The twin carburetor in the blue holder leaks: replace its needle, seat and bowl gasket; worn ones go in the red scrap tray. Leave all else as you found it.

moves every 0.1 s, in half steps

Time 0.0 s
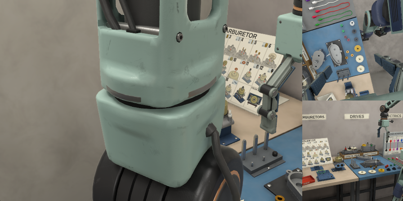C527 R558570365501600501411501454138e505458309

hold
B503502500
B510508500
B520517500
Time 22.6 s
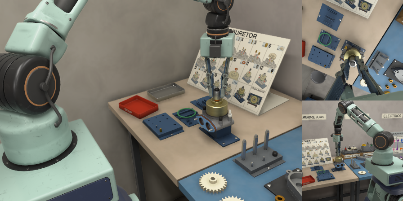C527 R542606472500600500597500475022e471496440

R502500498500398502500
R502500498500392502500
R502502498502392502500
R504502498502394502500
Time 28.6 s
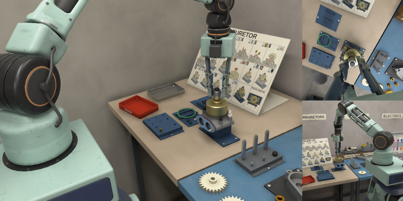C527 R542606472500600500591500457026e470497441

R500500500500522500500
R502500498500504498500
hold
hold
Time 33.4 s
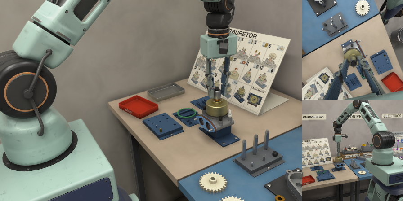C527 R542606471500600500401500485033e491491416

R498500500500604500500
R500500500500604500500
R500500500498606500500
R500500500498608498500e482500520
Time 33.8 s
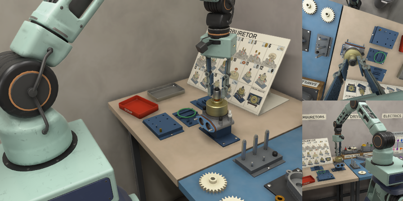C527 R542606472500600500420500560033e487491421

R500502500498606498500
R500500498500604498500
R500500500500606500500
R500500500500606500500
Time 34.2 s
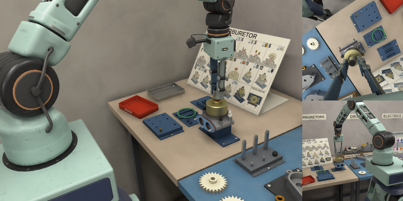C527 R542606471500600500487500599033e482491426

R500500500498606500500
R500500500498606498500
R500500500500606498500
R500502500500606498500
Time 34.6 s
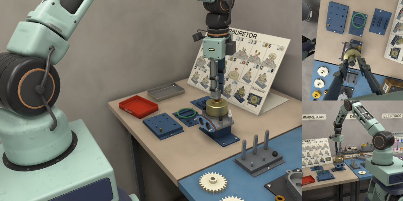C527 R542606471500600500562500578033e478492431

R500500500498606500500
R500500500498606500500
R500500500500606498500
R500500500500606498500e484508518
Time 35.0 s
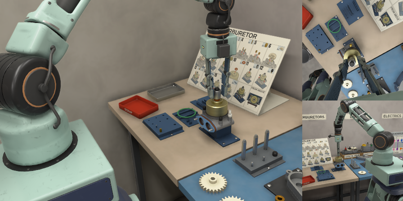C527 R542606472500600500600500510033e473495437

R500500500500606500500
R500500500498600500481
R500502500498562500500
R500500500500520498500
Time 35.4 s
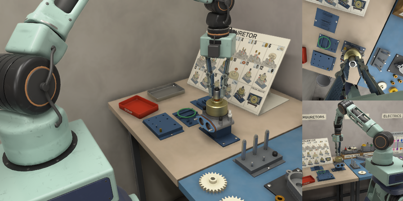C527 R542606472500600500589500454023e470497441

R502500498
hold
hold
R502500498500492500500
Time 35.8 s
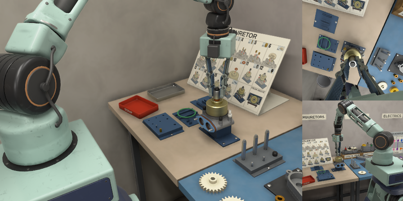C527 R542606472500600500589500454023e470497441

R502500498500456500500
R502500498500416500500
R502500498500396500500
R502500498500392500500
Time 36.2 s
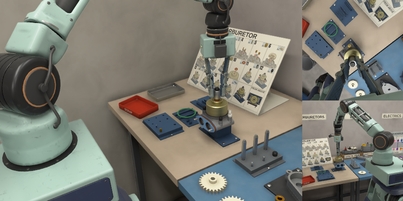C527 R542606472500600500599500514023e472495438

R502500498500392502500
R504500498500392502500
R504500498500392502500
R504500498500392502500
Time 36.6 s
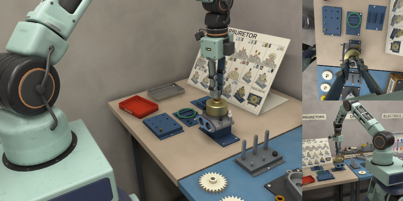C527 R542606472500600500559500581023e476492433

R504500500500392502500
R504498500500392502500
R504498500500392502500
R504498500502392500500
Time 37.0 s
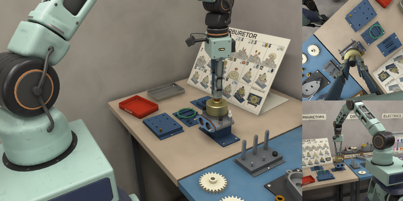C527 R542606471500600500483500598023e481491428

R504498500502392500500e527496469
R504498502502394500500
R504498502502394502500
R504498502502390502500
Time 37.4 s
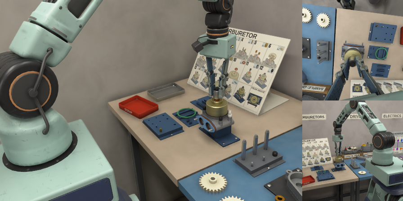C527 R542606471500600499418500557023e486491422

R504498502502392502500
R502498502502392502500
R502498502502390502500
R502498502502390502500
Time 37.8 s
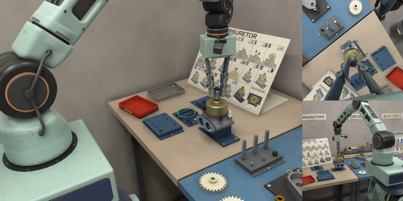C527 R542606471500600499402500479023e490491417

R502496502502394502500
R502496502502394502500
R502496502502392502500
R502496502502392502500
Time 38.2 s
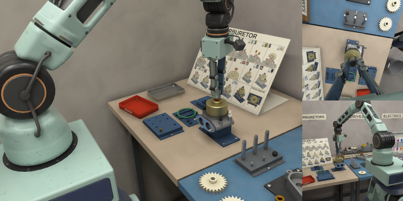C527 R542605471500600500447500415023e494492412

R500496502500394502500e527512473
R500498502500400502500
R500500500502438500500
hold
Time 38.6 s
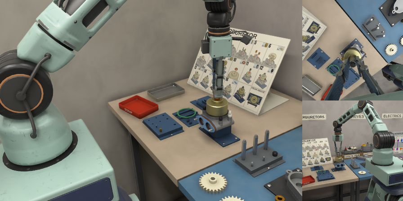C527 R543605471500600500502500400023e499494408

R500500500502498498500
hold
hold
R500496500
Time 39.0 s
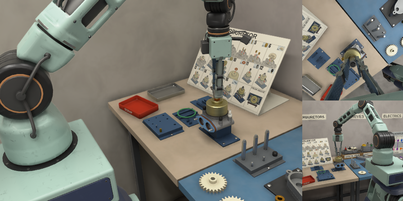C527 R543605471500600500502500400022e499494407

R500492500
hold
R498498500
hold
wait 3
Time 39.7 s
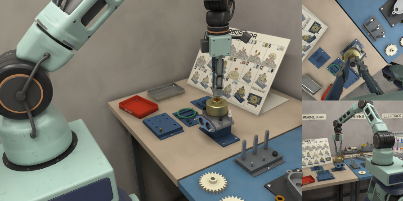C527 R542604471500600500502500400022e498493407

R500490500
R496482502500504500500
R473474513500526500500
R447476526498550500500
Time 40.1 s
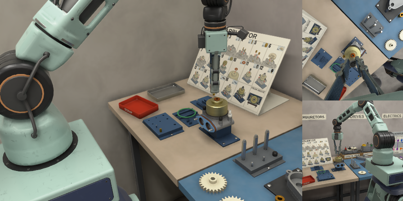C527 R539600473500600501488501401022e496491407

R424490537498564500500
R412510540498570500500
R410530541498572500500
R416544540500574500500
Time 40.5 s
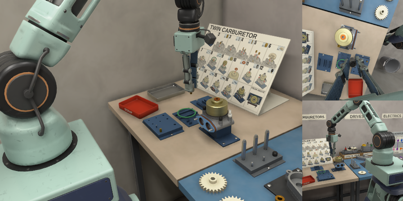C527 R520604482500600499440500420022e486486416

R427562533500574500500
R441576527500574500500
R456588519500574500500
R471592513500570500500
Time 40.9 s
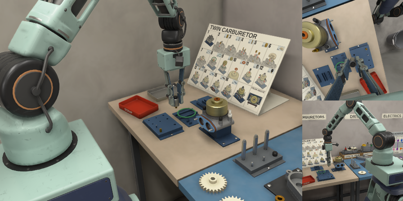C527 R508621487500600500407499464022e480491428

R485580506500558500500
R494558503500542498500
R498530500500522498500
hold
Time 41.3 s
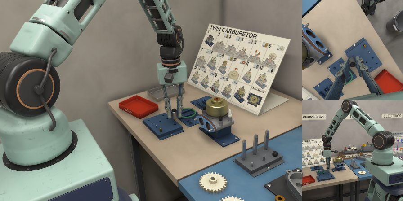C527 R507632488500600499401500489022e479498435

hold
R500498500502500500500
hold
hold
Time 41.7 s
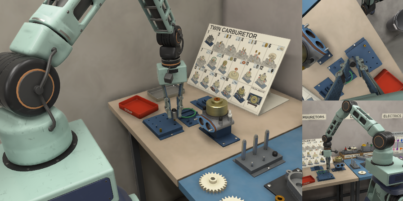C527 R507632488500600500401500489022e479497435

R500510498
R502522496
R502524496
R500520498
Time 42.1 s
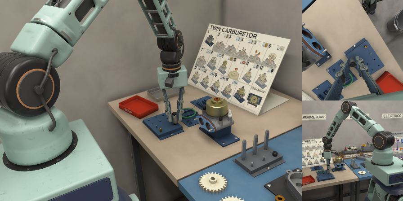C527 R507636487500600500401500489022e480499436

R500516498
R500518500
hold
R500520500
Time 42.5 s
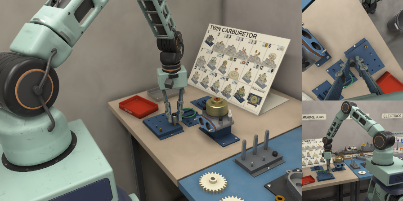C527 R507636487500600500401501489022e480500437

hold
hold
R500504496
R500494496
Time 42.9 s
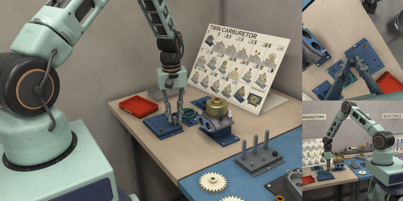C527 R507636487500600501401500489022e480500436

R500498496
R498506498
R500514500
R500518500
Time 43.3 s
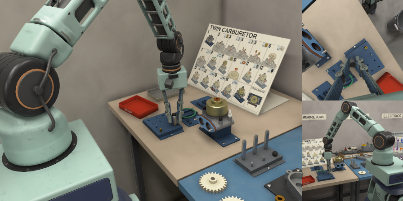C527 R507636487500600500401500489022e480500436

hold
R500520500
hold
hold
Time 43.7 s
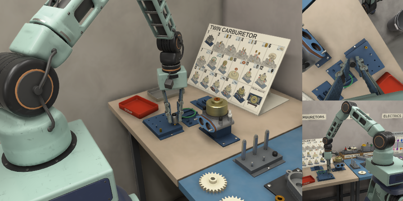C527 R507636487500600500401501489022e480500437

R500504500
R500494502
R500496502
R500504500
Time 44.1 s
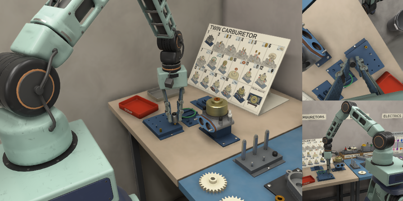C527 R507636487500600500401500489022e480500436

R500514500
R500516500
R500518500
hold
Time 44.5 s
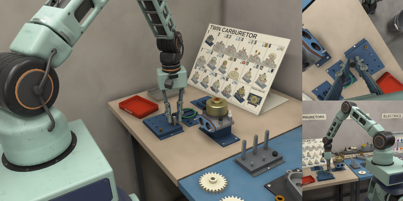C527 R507636487500600500401501489022e480500437

hold
R500504500
R500494500
R500496500
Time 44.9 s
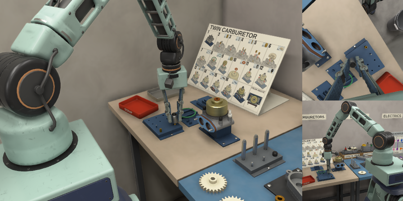C527 R507636487500600500401500489022e480500436

R500504500
R500514500
R500516502
R500518502
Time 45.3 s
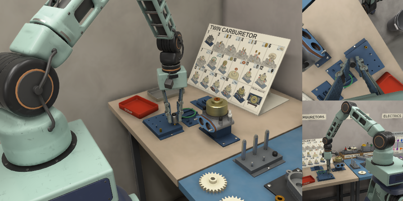C527 R507636487500600500401500489022e480500437

hold
R500518500
hold
R500516500
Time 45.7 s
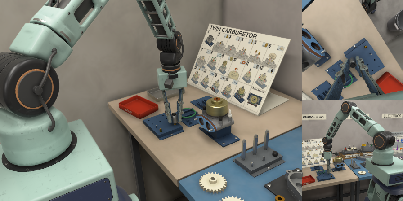C527 R507636487500600500401500489022e480500437

R500508500e510504497
R500500500502500502500
R502498498512500503500
R502498498520500502500
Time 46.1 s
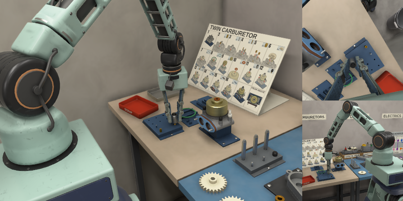C527 R507636487499600506401500489022e482499434

R500502498514500502500
R500510500
R500516502
R500522502
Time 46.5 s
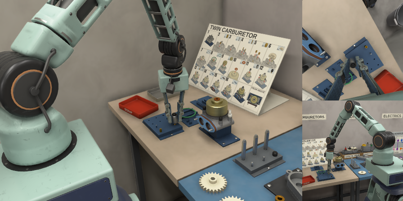C527 R507636487499599510401500489022e485498431

hold
R500522500
hold
hold
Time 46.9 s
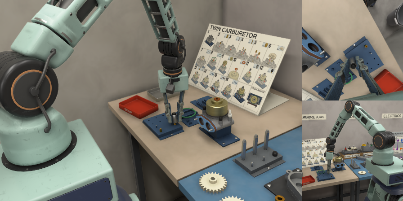C527 R507637487499599511401500489022e485498431

R500508498
R500498496
R500496496
R500496498502500500500
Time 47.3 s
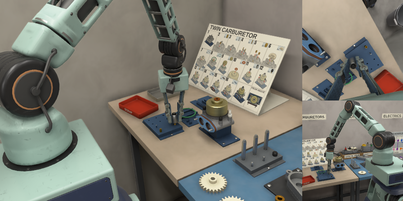C527 R507636487498599510401500489022e485498431

R500498500512500501500
R500500498520500502500
R502500498516500502500
hold
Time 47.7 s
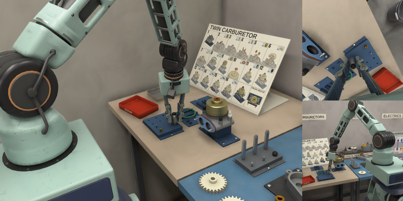C527 R507636487498598521401500489022e489496425

hold
R500500500
hold
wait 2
R498500500
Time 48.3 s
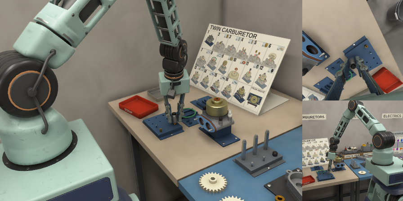C527 R507636487497598521401500489022e489497425

R498502500
R500504500
R500506500
R500510500
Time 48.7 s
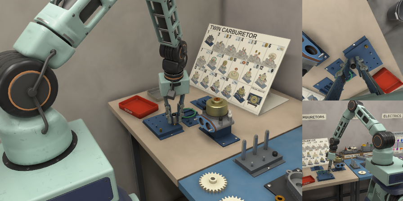C527 R507637487497598521401500489022e489497426

R500514500
R500510500
R500504500
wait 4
R498500500
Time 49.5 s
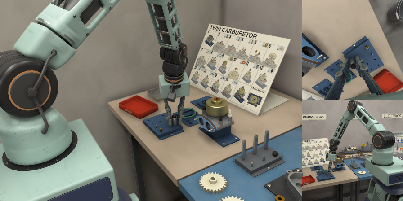C527 R507639487497598521401500489022e490498426

hold
hold
R498502500500500500511
hold
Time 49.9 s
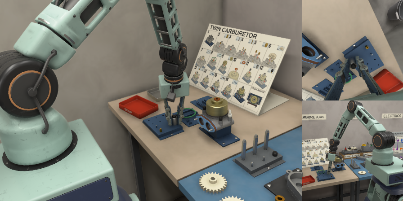C527 R507639487498598521401500489023e490498427

hold
hold
hold
hold
R502472500
